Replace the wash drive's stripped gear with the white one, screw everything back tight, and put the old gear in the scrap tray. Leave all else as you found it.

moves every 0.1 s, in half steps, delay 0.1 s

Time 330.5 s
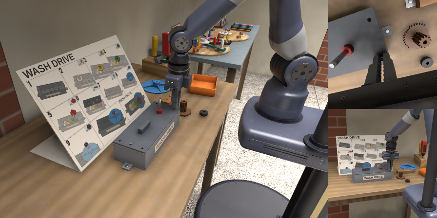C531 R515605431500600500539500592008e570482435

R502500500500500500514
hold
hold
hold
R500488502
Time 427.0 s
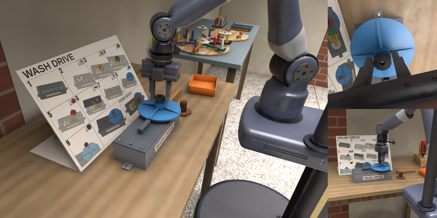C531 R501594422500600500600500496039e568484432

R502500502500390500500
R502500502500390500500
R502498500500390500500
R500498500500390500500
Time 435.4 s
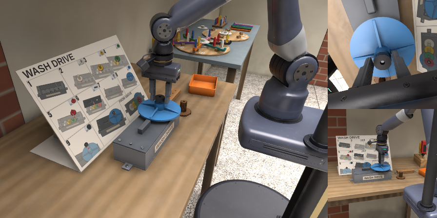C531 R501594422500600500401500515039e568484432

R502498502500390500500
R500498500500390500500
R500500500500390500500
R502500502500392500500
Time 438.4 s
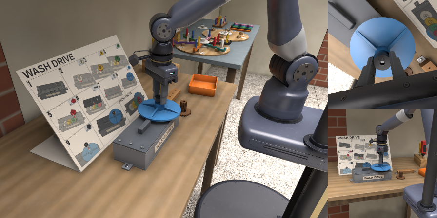C531 R501595422500600500459500591029e567484432

R502498502500610500500
R502498502500612500500
R502498502500610500500
R502498502502610500500
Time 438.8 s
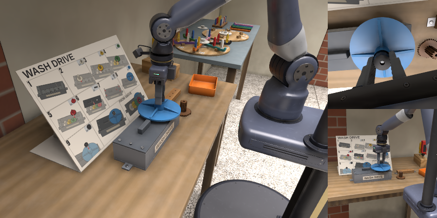C531 R501595422500600499540500592029e567484432

R502498502502610500500
R502498502500610500500
R502498502500610500500
R502498502500610500500
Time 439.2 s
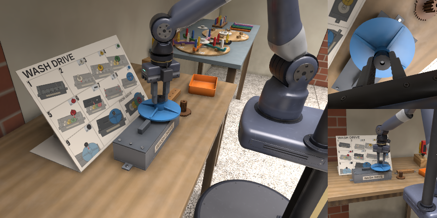C531 R501595422500600499595500532029e567484432

R502498502500610500500
R502498502500610500500
R502498502500612500500
R502498502500610500500
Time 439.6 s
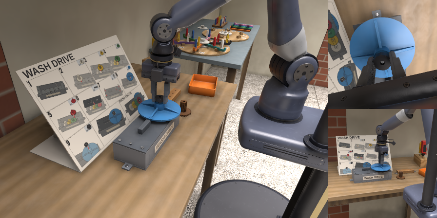C531 R501595422500600500587500451029e568484432

R502498502500584500500
R502498502500542500500
hold
hold
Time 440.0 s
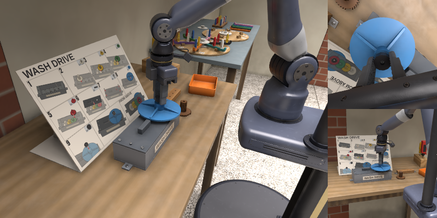C531 R501595422500600500553500415029e568484432

R502498502500500500510
hold
hold
hold
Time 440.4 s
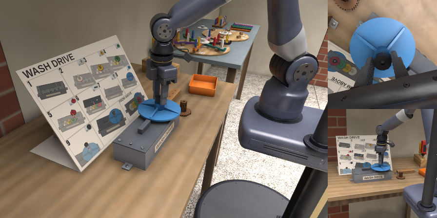C531 R501595422500600500553500415039e568484432

R502500502500492500500
R502500502500454500500
R502498500500412500500
R502498500500394500500
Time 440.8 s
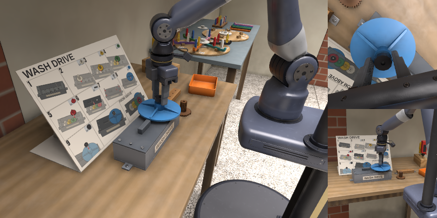C531 R501595422500600500572500431039e567484432

R502498502500392500500
R502500502500390500500
R502500500500390500500
R502498500500390500500
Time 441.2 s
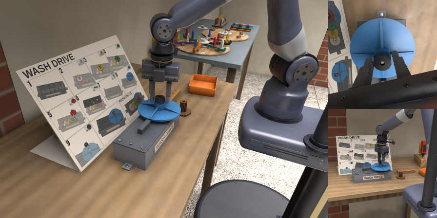C531 R501595422500600500600500507039e567484432

R502498502500390500500
R502498502500390500500
R500500502500390500500
R500500500500390500500
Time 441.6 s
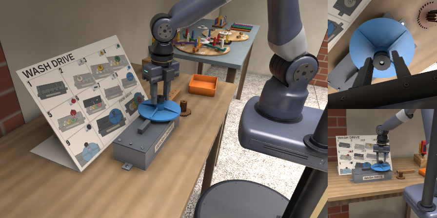C531 R502595422500600500562500579039e568484432

R502498500500390500500
R502498500500390500500
R502498502500390500500
R502500502500390500500
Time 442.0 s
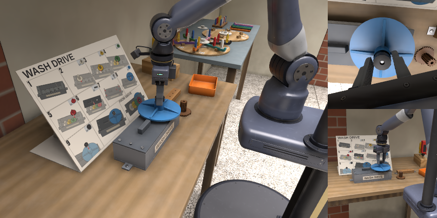C531 R501595422500600500483500599039e567484432

R502498502500390500500
R502498502500390500500
R502498500500390500500
R502500500500390500500
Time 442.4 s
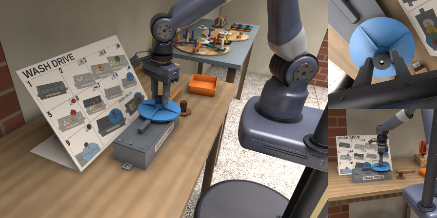C531 R501595422500600500416500553039e567484432

R502500502500390500500
R502498502500388500500
R502498500500390500500
R500498500500390500500
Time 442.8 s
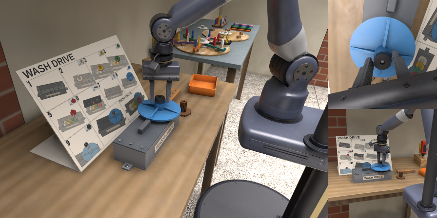C531 R502595422500600500404500473039e567484432

R502500502500390500500
R502500502500390502500
R502498502500398502500
R502498500500438500500
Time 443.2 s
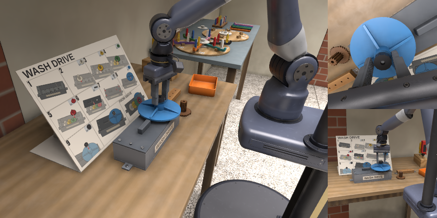C531 R501595422500600500455500411039e568484432

R502498500500478500500
hold
hold
R502500502500500500461
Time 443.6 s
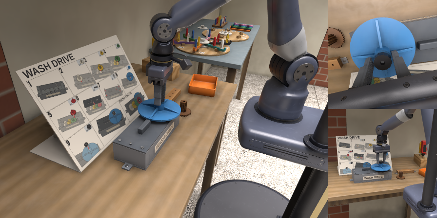C531 R501595422500600500473500404039e568484432

hold
hold
hold
R502498502500508500500
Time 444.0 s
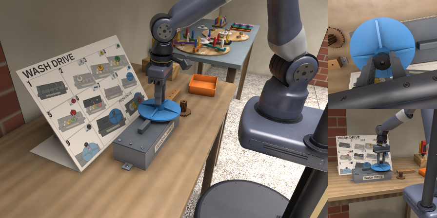C531 R501595422500600500473500404029e567484432

R502498502500544500500
R502500502500584500500
R502500502500600500500
R502500502500602500500
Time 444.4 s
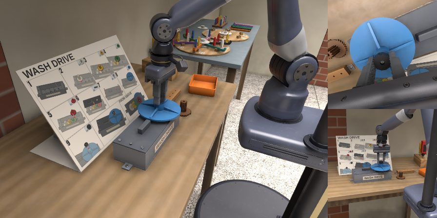C531 R501595422500600500435500424029e567484432

R502500502500602500500
R502500502500604500500
R502500502500604500500
R502500502500602500500
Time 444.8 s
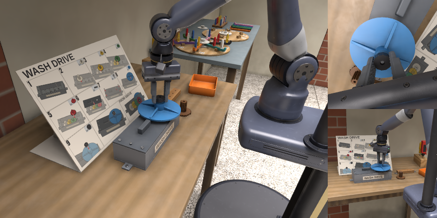C531 R501595422500600500400500491029e567484432

R502500502500602500500
R502500502500604500500
R502500502500602500500
R502500502500602500500
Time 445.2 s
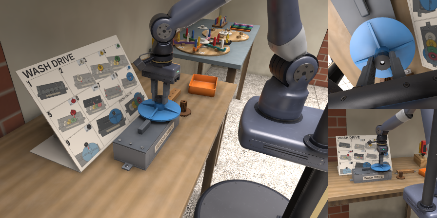C531 R501595422500600500423500564029e567484432

R502500502500604500500
R502500502500602500500
R502500502500602500500
R502500502500604500500
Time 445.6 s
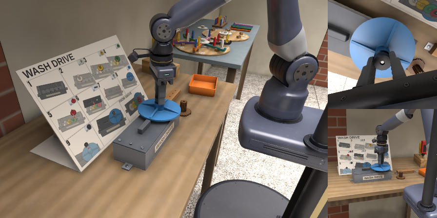C531 R501595422500600500490500599029e567484432

R502500502502602500500
R502500502502604500500
R502500502500604500500
R502500502500602500500
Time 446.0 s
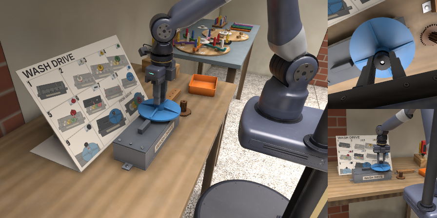C531 R501595422500600500563500577029e567484432

R502500502502602500500
R502500502500596500500
R502500502500562500500
hold
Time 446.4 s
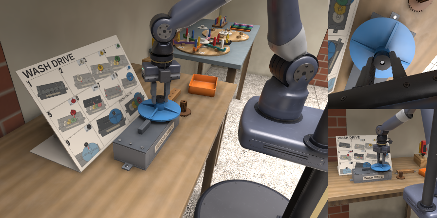C531 R501595422500600500598500519031e567484432

hold
hold
R502500502500504500513
hold
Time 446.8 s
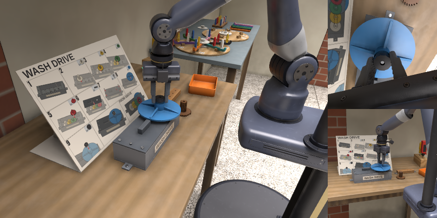C531 R501595422500600500599500515032e567484432

hold
hold
R502486502
R502466502500498500500
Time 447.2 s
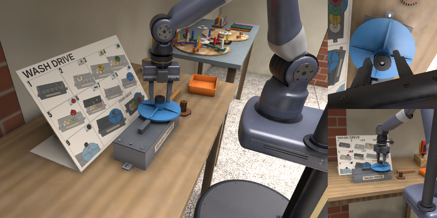C531 R501594422500600500599500513044e568484432

R506456506500488500500
R511460513500468500500
R517470521500450500500
R521486527500436500500
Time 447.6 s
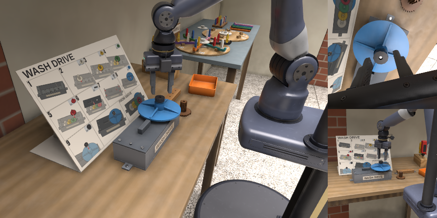C531 R503586425500600500594500535044e574481433

R523502529500430500500
R525510529500428500500
R525516529500426500500
R522520531500426500500
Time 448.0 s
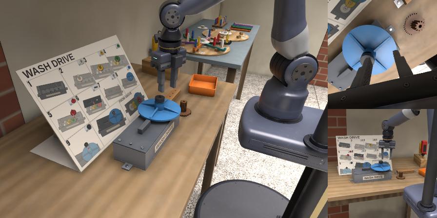C531 R508588431500600500562501579044e577480436

R522522531500426500500
R525524529500428500500
R525526529500428500500
R525526529502426500500
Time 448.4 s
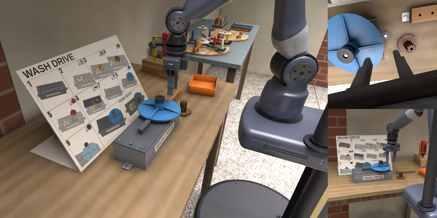C531 R513594437500600499511501599044e577479438

R523526529502428500500
R523528529500426500500
R525528529500426500500
R525528529500426500500
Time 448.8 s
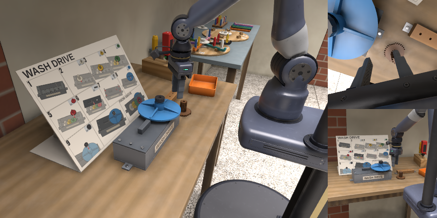C531 R517599443500600499463500593044e576480439

R523528529500426500500
R523528529500428500500
R521524529500432500500
R519520523502442500500
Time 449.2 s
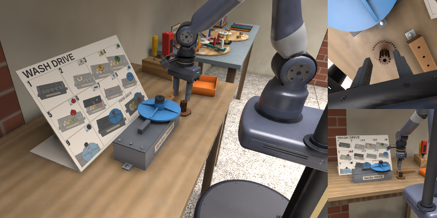C531 R522606450500600499416501555044e574481443

R513514515502460500500
R508506506
hold
R502498502500500500500
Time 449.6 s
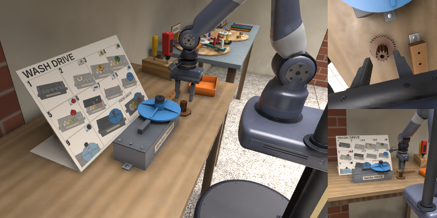C531 R524608452500600500408500539044e573481444

hold
R500500500
R500510500
R500528500
R502534500
R502530500
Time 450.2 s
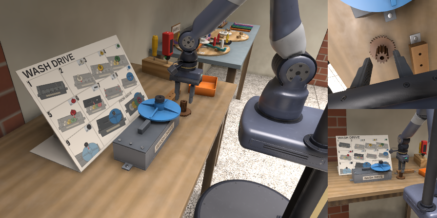C531 R524612452500600500408500539044e569483444

R500520500
hold
hold
R502498500
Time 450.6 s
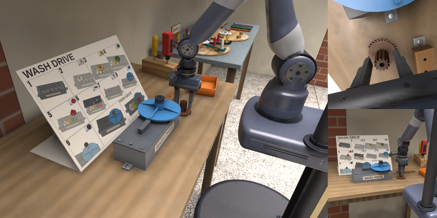C531 R524615452500600500408500539044e567484445

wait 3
R502500500
hold
R500500500
hold
hold
R502500500500500500460
R502500500500500500460
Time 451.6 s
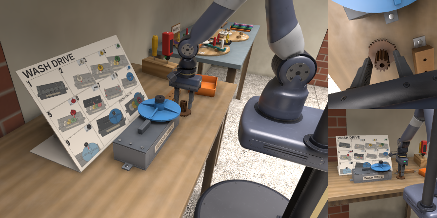C531 R524616452500600500408500539043e567484445

R502498500500500500462
hold
hold
hold
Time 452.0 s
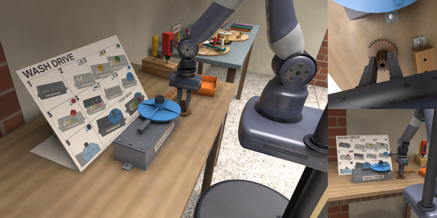C531 R524615452500600500408500539022e567484445

R502496500
R502478502
R504458506
R511442521
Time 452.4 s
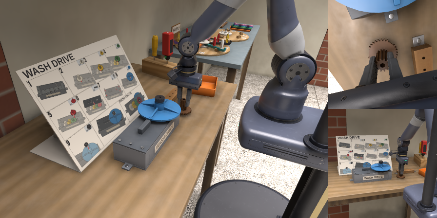C531 R524611452500600500408500539022e571482444

R518436537
R531442562
R542454584500500500500
R549466603
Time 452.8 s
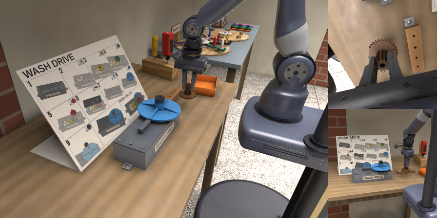C531 R530599465500600499408500539022e584478446

R554476613
R556482617
R556484615
R553490603
